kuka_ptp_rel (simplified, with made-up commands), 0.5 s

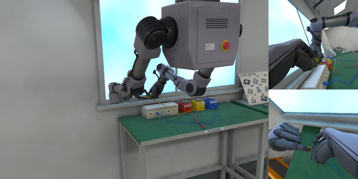R joints 24 -8 87 21 -94 37, 546 -89 158, -32 69 -65, 84 -10 -53, 0, tips 14 40 108, 21 52 110, 5 45 63, -12 43 55, -28 40 51. L joints 38 -7 45 87 -85 -83, 550 -69 180, -13 -82 -55, -20 57 -80, 1, tips 14 -36 123, 21 -57 126, 5 -45 62, -12 -43 56, -28 -40 51. Torso joints 512. Base. Camera -751 758 555, 85 -48 -21, -50 -87 -4

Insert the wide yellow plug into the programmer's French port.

R: SET_thumb({thumb_x -0.8, thumb_y -2.5, thumb_z 2.6})
R: SET_index({index_x -0.1, index_y 2.3, index_z 3.0})
R: SET_ring({ring_x 0.0, ring_y 0.0, ring_z 1.1})
L: GRIP(9.5)
L: SET_thumb({thumb_x 0.8, thumb_y 4.8, thumb_z 1.0})
L: SET_index({index_x 1.4, index_y -9.9, index_z 0.0})
L: SET_middle({middle_x 0.0, middle_y 1.3, middle_z 8.7})
L: SET_ring({ring_x 0.0, ring_y 3.4, ring_z 7.6})
L: SET_little({little_x 0.9, little_y 3.3, little_z 6.4})
